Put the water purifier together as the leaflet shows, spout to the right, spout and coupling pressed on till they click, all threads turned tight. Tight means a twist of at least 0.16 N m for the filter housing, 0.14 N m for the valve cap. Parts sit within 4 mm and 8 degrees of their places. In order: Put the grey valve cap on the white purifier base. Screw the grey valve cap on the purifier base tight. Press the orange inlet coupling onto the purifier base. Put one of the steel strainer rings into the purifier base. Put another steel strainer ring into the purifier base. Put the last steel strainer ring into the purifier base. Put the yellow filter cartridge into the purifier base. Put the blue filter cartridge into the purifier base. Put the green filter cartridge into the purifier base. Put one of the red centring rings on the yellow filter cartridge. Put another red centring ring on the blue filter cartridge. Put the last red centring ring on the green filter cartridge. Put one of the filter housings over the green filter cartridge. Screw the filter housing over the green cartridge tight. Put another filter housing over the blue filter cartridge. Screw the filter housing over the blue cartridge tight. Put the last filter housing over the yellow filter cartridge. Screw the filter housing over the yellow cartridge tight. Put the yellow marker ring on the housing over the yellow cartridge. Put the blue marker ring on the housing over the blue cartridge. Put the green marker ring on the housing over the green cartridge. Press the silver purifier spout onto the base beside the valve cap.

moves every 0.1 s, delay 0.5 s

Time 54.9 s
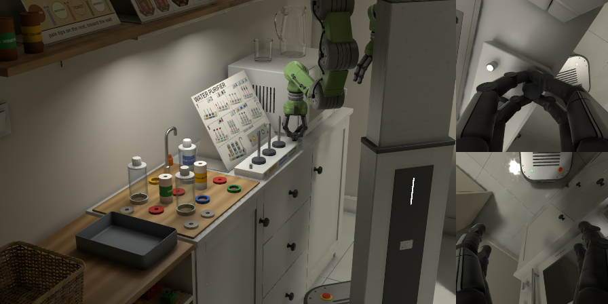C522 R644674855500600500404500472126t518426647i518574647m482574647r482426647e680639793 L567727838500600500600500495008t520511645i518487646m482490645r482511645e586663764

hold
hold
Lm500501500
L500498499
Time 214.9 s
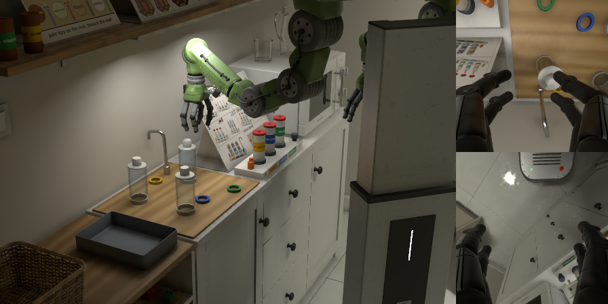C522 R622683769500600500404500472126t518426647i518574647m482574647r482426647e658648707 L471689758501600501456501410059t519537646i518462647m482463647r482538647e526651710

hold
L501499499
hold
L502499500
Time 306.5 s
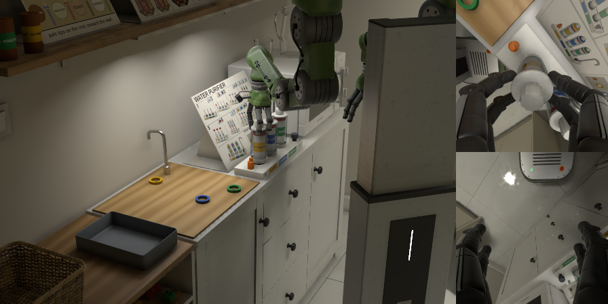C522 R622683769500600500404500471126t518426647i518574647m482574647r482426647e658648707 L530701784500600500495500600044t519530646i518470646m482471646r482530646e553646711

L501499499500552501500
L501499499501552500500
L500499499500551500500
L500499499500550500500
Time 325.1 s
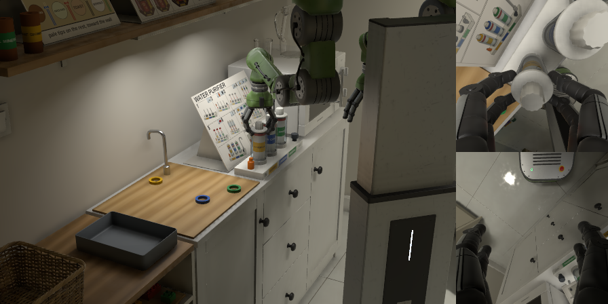C522 R622683769500600500404500471126t518426647i518574647m482574647r482426647e658648707 L530702784500600500599500514043t519530646i518470646m482471646r482529646e553643711

hold
Li501519495m501517495r501480495
hold
Lt499491498i501514497m501513497r501485497
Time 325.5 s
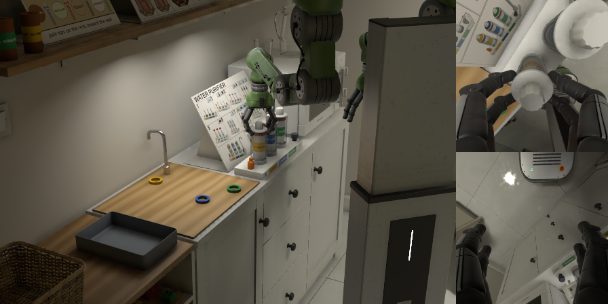C522 R622683769500600500404500471126t518426647i518574647m482574647r482426647e658648707 L530702784500600500599500511043t519529646i518470646m482472646r482529646e553642711

Lt500497499i500505499m500505499r500495499
Lt500501500i500499500m500499500r500501500
Lt500501500i500499500
Lt499502500i500498500m500498500r500501500
Lt499502500i500498500m500498500r500502500
Lt499505500i500495500m500493500r500505500
Lt499506500m500493500r500505500
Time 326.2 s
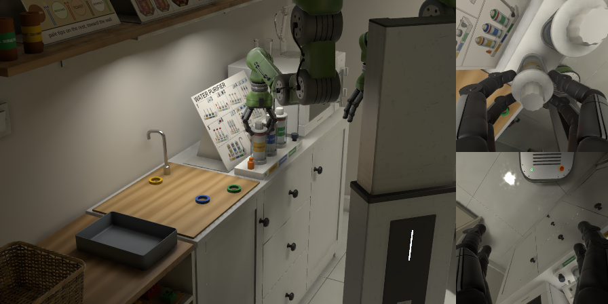C522 R622683769500600500404500471126t518426647i518574647m482574647r482426647e658648707 L530702784500600500600500509044t520530646i518470646m482472646r482530646e553642711

Lt499504500
Lm500498500
L501498499
L501494499
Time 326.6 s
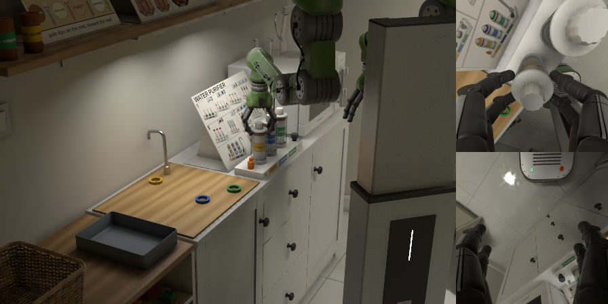C522 R622683769500600500404500471126t518426647i518574647m482574647r482426647e658648707 L530702784500600500600500507051t520533646i518466646m482468646r482533646e553642711

L500488499
L500482499
L500479498
L501482498
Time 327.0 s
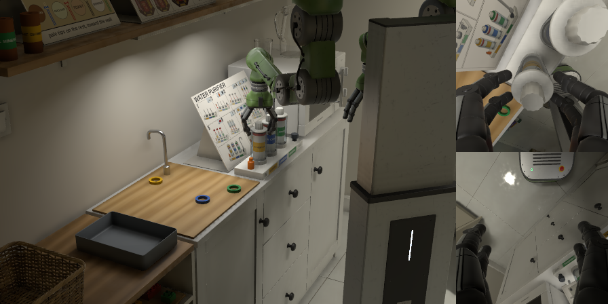C522 R622683769500600500404500471126t518426647i518574647m482574647r482426647e658648707 L530702784500600500600500507058t519537646i518464646m482463646r482537646e553642711

L501487499
hold
hold
L500499499
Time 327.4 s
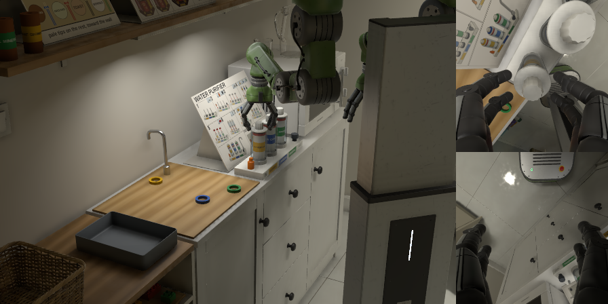C522 R622683769500600500404500471126t518426647i518574647m482574647r482426647e658648707 L530694784500600500600500507058t519537646i518463646m482463646r482537646e553640711

hold
Lt500500501
Lt500505502i500494502m500495502r500505502
Lt500517503i500482503m500483503r500517503
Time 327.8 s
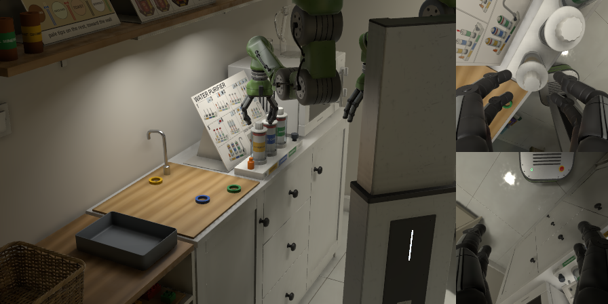C522 R622683769500600500404500471126t518426647i518574647m482574647r482426647e658648707 L530692784500600500600500507058t519537646i518463646m482463646r482537646e553638711

Lt500527502i500471502m500471502r500529502
Lt500526499i500470498m500470498r500530498
Lt500520497i500480497m500479497r500521497
Lt500511498
Lt500506499
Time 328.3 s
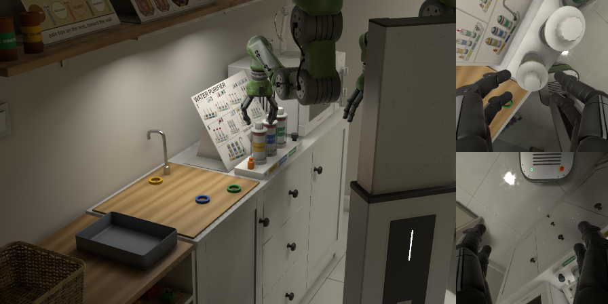C522 R622683769500600500404500471126t518426647i518574647m482574647r482426647e658648707 L530692784500600500600500507081t519549649i518452649m482452649r482548649e553638711

Lt500501500
L499499499t500494500i500503500m500503500r500497500
L493496497500496500500t500488500i500508500m500509500r500491500
L485492494500490500500t500489500i500512500m500512500r500489500
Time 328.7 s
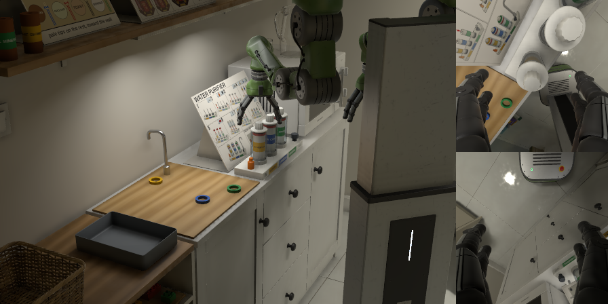C522 R622683769500600500404500471126t518426647i518574647m482574647r482426647e658648707 L530692784500600500600500507126t519573647i518428647m482427647r482573647e553638711

L473490489500483500500t500491499i500511499m500511499r500489499
L464492485500477500500t500494499i500511499m500511499r500489499
L458498483500474500500t500495500i500511500m500511500r500489500
L455503482500473501500t500495500i500513500m500512500r500488500
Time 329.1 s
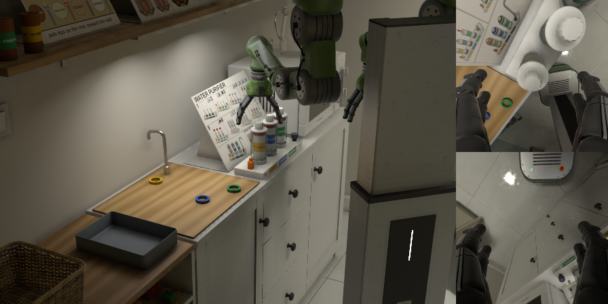C522 R622683769500600500404500471126t518426647i518574647m482574647r482426647e658648707 L528691783500600500599500511117t519566647i518433647m482432647r482568647e553638711

L454506481500473501500t500494500i500513497m500513498r500487498
L454507481500473501500t500492500i500512493m500512494r500488495
L455508481500473501500t500492500i500513486m500513488r500487488
L455508482500473501500t500491499i500511487m500512486r500488486
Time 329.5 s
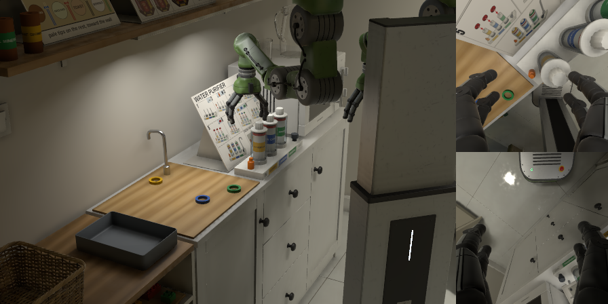C522 R622683769500600500404500471126t518426647i518574647m482574647r482426647e658648707 L512689777501600500590499544094t519557647i518447646m482447646r482554647e548637710

L455508481500473500500t500491494i500504493m500504493r500496493
L455508481500473501500t500491491i500502497m500503495r500497495
L458508482500475501500t500490488m500501498
L463507484500478501500t500491493i500502499m500502499r500498499
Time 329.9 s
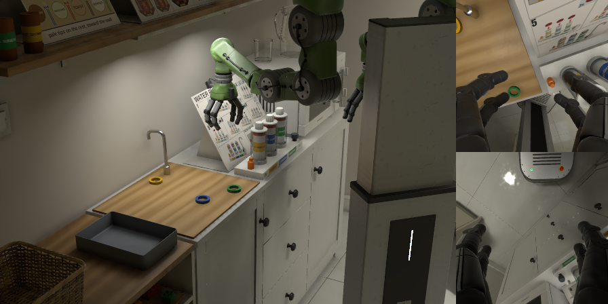C522 R622683769500600500404500471126t518426647i518574647m482574647r482426647e658648707 L494692770500600500569500573070t519549647i518463639m482462640r482539641e540639709

L472505488500483501500t500495501i500507498m500506498r500494498
L482502492500488501500t500502501i500500499m500500499r500500499
L492500496500494501500t500499496i500499500m500499500
Lt500500496i500497501
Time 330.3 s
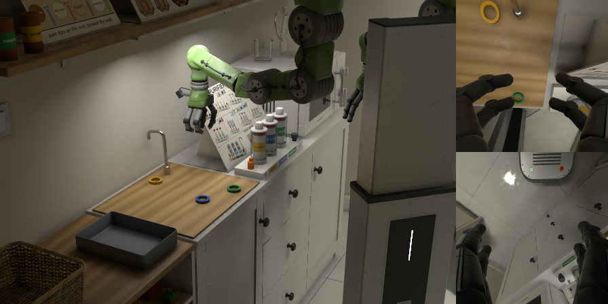C522 R622683769500600500404500471126t518426647i518574647m482574647r482426647e658648707 L473697761501600500531500595050t519535636i518469631m482469631r482531631e530640709

Lt500498497r500501501
Lt500499498
hold
hold
